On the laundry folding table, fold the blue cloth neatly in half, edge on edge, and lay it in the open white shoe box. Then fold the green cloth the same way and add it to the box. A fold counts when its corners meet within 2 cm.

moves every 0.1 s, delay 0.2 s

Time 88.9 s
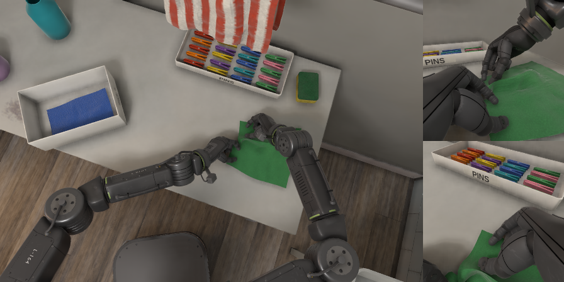C576 R530742322442581490512520597011t513522604i513556605m505536563r492534555l482533550e566689231 L520742303568573490467517407011t513477605i513444605m505463563r492466555l482468550e413704258

hold
R498501499i499501501 L496500494t498502499
R497501500i499502501 L493500489501499501500
R496501501 L490500484
R494502501 L488499482t497503500
R493502501i499504501 L487500482500499501500t497503501
R492502501 L485500483500499501500
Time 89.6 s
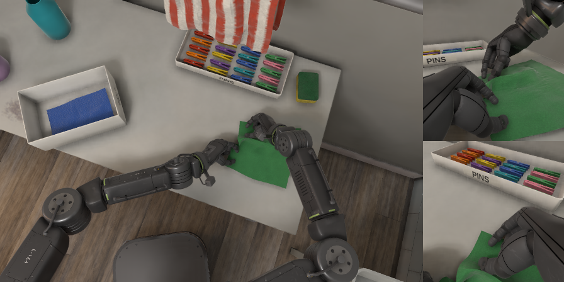C576 R529742322442581490512520597011t513522605i513554605m505537563r492534555l482533550e566689231 L518742301567573490468517407010t514477604i513444605m505463563r492466555l482468550e410706258

R487502503500501500500i499505501 L483500487500499501500
R481502504i499506501 L479500491500499501500t497504501e479504502
R473501506500502500500i499507501 L474501497501498502500e476501503
R466501507 L470501502e474499503
R463502508499502500500i499508501 L467501505501498502500e472498503
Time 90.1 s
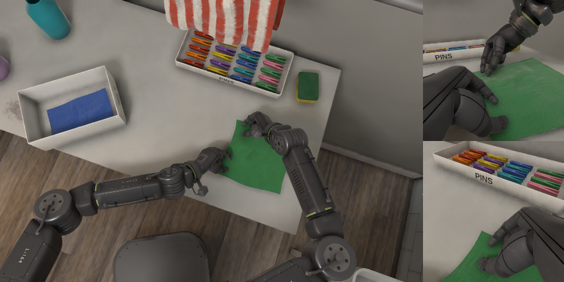C576 R526742324442581491512520597010t513522605i513554605m505537563r492534555l482533550e565690232 L512742295567574492469517406011t513477604i513444605m505463563r492466555l482468550e402710258

R461502508499502500500 L466501506500498502500
R461502508500502500500i499508501 L466501507500498502500t495503500
R461501508500502500500 L466501507500498502500
R461501508500502500500i498509501 L466500507
R461502508500502500500i498509501 L466500507501498502500t494505501
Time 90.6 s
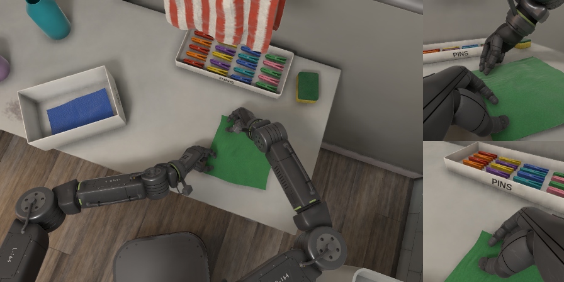C576 R513742327442581492515520597011t513522605i513554605m505537563r492534555l482533550e562694238 L500742297565576494471517406011t514477604i513444605m505463563r492466555l482468550e391710260

R463502508500502500500 L468500507
R467502507500502500500i498509501 L472501506e478494499
R477502505 L481501504500499501500
hold
Ri499509501 L495502500t495506500
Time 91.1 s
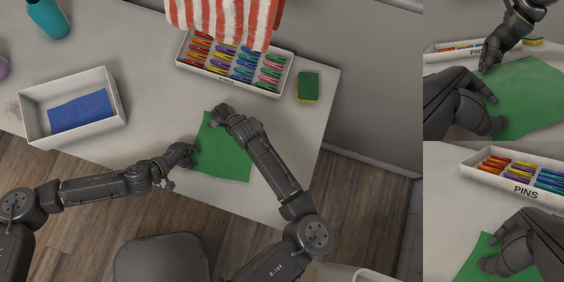C576 R499742331442581494518520596011t513522605i513556605m505537563r492534555l482533550e556698244 L488742301564577496473518405011t513477605i513444605m505463563r492466555l482468550e381709259

hold
R498502499i499510501 Lt494506500
hold
R498499499t500494500i499516500 L498498500t494513500i500494500
R499493499t500488500i499523499 L499492500t494520499i500489500
R502488497t500484500i499530498 L500487501t495527498i500485500
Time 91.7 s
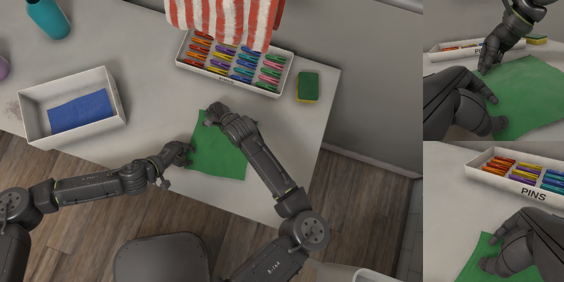C576 R496742332442581494518520596012t513522604i513556605m505537563r492534555l482533550e555699246 L485742301563577497474517405011t513477604i513444605m505463563r492466555l482468550e379708259

R507484494501500499500i500526497 L501485503499500501500t497525497
R514483486503501499500i500509499 L502485506498499502500t501512498
R523482478505501499500i501492502 L504486509497499503500t504496501
R531484472506501499500i500486503 L505488513496498504500t504490502
R536486469507501498500 L506489515495498504500t503491502
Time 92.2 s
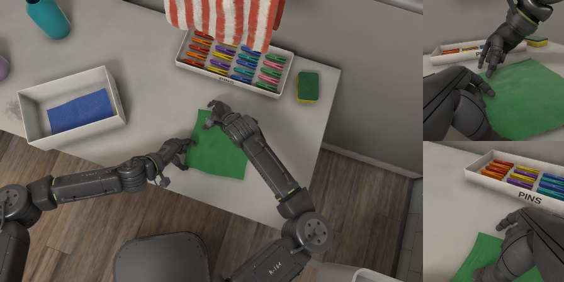C576 R498738331442582495519519596043t513507605i512587603m505537563r492534555l482533550e557697244 L485738302563578496474516405046t508505602i513428605m505463563r492466555l482468550e379705261

R538490468507501498500i500494500 L506492517494498504500t502495501
R538494467507501498500 L505495518494498505500
R538499467507501498500 L506498518495498505500
R538504466507501498500 L506500518495498505500t500499500e522485505
R536506469507501498500 L506502515496498504500e521488504
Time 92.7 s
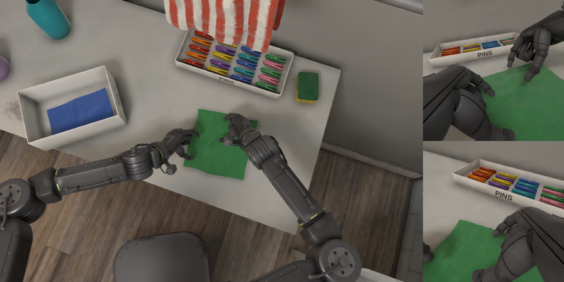C576 R512733319444583504521510597036t513506605i513573605m505537563r492534555l482533550e567686228 L488735308558581492475508403037t513495605i513428605m505463563r492466555l482468550e385698264

R530506473506501498500 L504502513496498503500
R522505481 L502501509
R512502488502500499500 L501500505
hold
hold
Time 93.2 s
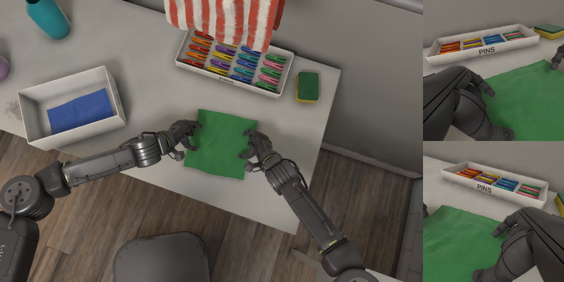C576 R525735308447584512523500597036t513506605i513573605m505537563r492534555l482533550e571672215 L490735315554583488478500403035t513494605i513428605m505463563r492466555l482468550e392693265

hold
hold
R498506500 L497506500500500501500
R498513501 L496513502
R498517501 L496518502
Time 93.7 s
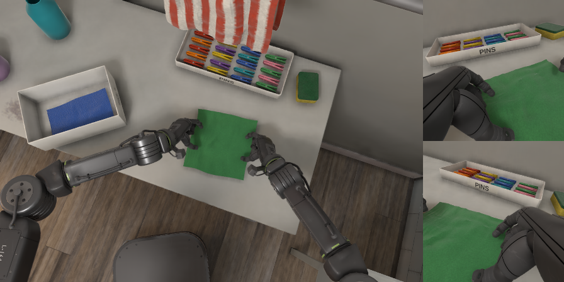C576 R527736307447584512522500597036t513506605i513573605m505537563r492534555l482533550e571671214 L491735315554584488478500402035t513494605i513428605m505463563r492466555l482468550e393693265

R499517501 L497518501
R499514499 L498515500
R499511499 L499511499
R499507498 L499507499
hold
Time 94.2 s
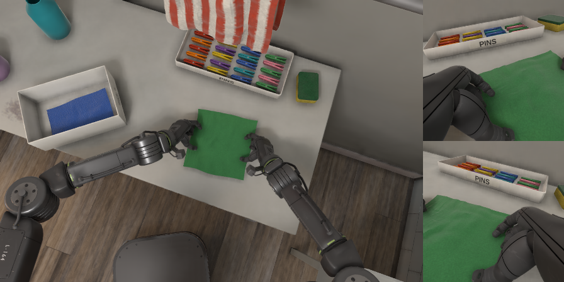C576 R527742308447584512522500597036t513506605i513573605m505537563r492534555l482533550e571674216 L490742316553584488478500403035t513494605i513428605m505463563r492466555l482468550e394696265

R499503499 L499503499
hold
Rt498500500 Li499500500
Lt498501500
Rt498504500i500494500 Lt499496500i499506500
hold
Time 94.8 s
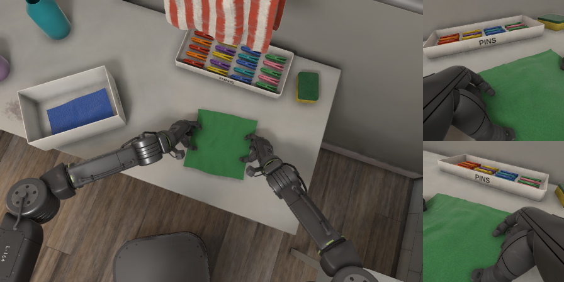C576 R527743307447584513522500597036t514506604i513573605m505537563r492534555l482533550e571674217 L489743316553584488478500403035t514493605i513427605m505463563r492466555l482468550e394697264

Rt498505500
Ri499494500 Lt499496500i500505500
Lt499496500i500505500
Rt498505500
Ri499495500 Lt498496500i499505500
Rt499505500i500495500 Lt498496500i499505500
Rt498505500 Lt498496500
Rt498505500i500495500 Lt498496500i499505500
Rt498505500 Lt499495500
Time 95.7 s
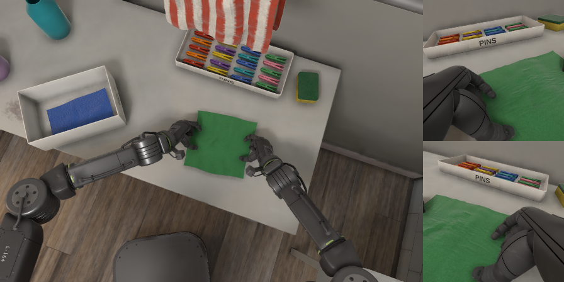C576 R527743308447584513522499597030t514509605i513567605m505537563r492534555l482533550e571675217 L490743316553584488478500403030t514491605i513433605m505463563r492466555l482468550e394697264

Ri499495500 Li500505500
Rt498505500 Li500505500
Rt498505500i500495500 Lt499495500i500505500
Rt498505500i500495500 Li499505500
Ri500495500 Li499506500
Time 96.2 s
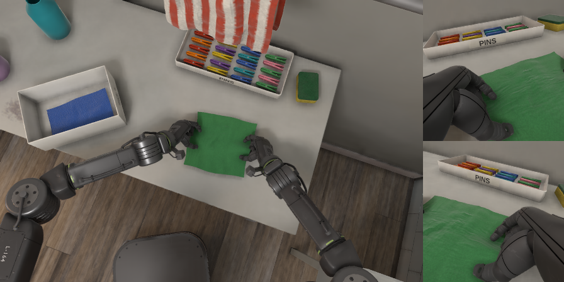C576 R527743308447584513522499597026t515512605i513564605m505537563r492534555l482533550e571675217 L490743316553584488478500403026t514488605i513435606m505463563r492466555l482468550e394697264

Rt498505500i499495500 Lt498495499
Rt498505500i499494500 Lt498494499i499507499
Rt498506500 Li500508499
Rt498506499i500493499 Lt499496500
Rt498506499i500492499 Lt499496500i500506500
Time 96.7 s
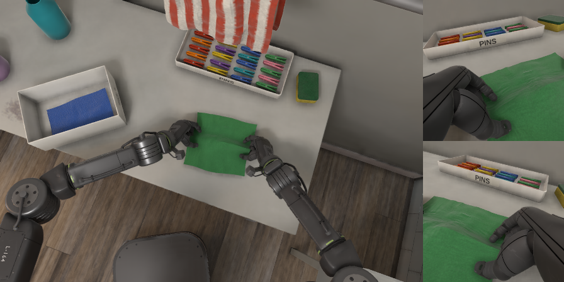C576 R527742308447584513522499597020t515516605i513561606m505537563r492534555l482533550e571675217 L490742316553584488478501403020t513483604i513438606m505463563r492466555l482468550e394697264

Rt498506499 Li500505500
Ri500495500 Lt499496500i500505500
Rt498504500i500495500 Lt499495500i500506500
Rt498504500i500495500 Lt499495500i500506500
Ri500494500 Lt499495500i500506500
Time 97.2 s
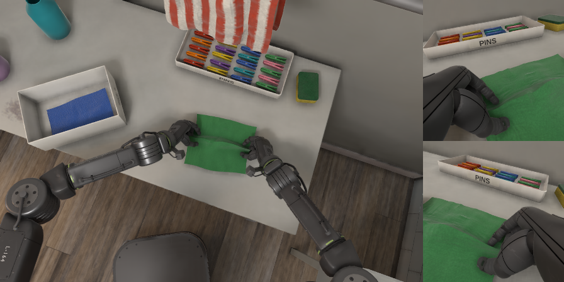C576 R527743308447584513522499597010t514522604i513554605m505537563r492534555l482533550e571675217 L490742316553584488478500403012t514479605i513445606m505463563r492466555l482468550e394697264

Rt498505500i500494500 Lt499495500i500507500
Rt498505500i500494500 Lt499495500i500507500
Rt499505500i501493499 Lt499494500i501508499
Rt499506499i501492498 Lt499494500i501509498
Rt498506500i501492498 Lt499494500i501508498
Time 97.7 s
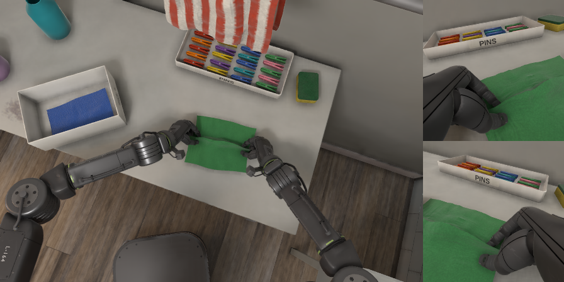C576 R527742308447584513522499597003t514527605i514548606m505537563r492534555l482533550e571674217 L490742316553584488478501403002t514473605i514452607m505463563r492466555l482468550e394697264

Rt498506500 Lt498494499
Lt498495499i500503499
Rt498508497i501492497 Lt499487495i502513495m500500499r500500499l500499499
Rt500519492i504482492m500500498r500501498l500500498 Lt500477490i504522489m500500497r500500497l501500498
Rt501528486i506473485m500500497r500500497 Lt502471485i506528484
